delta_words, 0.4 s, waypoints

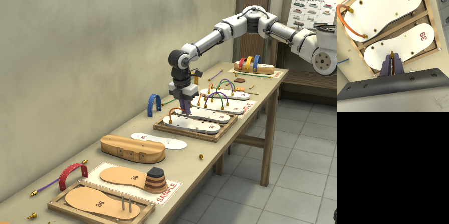R 71 576 1451, 13 98 16, 77 0 -64, 10. Base. Camera 659, 0 37 93, 100 0 0

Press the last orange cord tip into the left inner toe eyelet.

R left 15 up 5 away 52 tipnear 23 tipleft 19 close 10 B500500500
